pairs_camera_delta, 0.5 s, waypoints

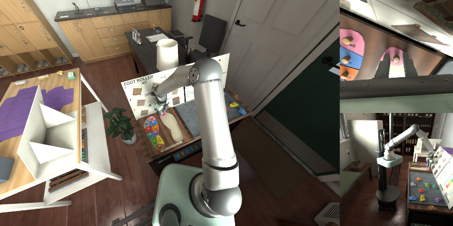R -56 -2 859, -1 59 81, 60 -65 48, 25. Base. Head 10 54. Camera 734, 0 -59 -81

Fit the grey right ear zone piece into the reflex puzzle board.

position x=+8 y=-12 z=-19 rotation rx=+0.0 ry=-0.2 rz=+0.0 | base forward=+0 left=+0 turn_left=+0.0
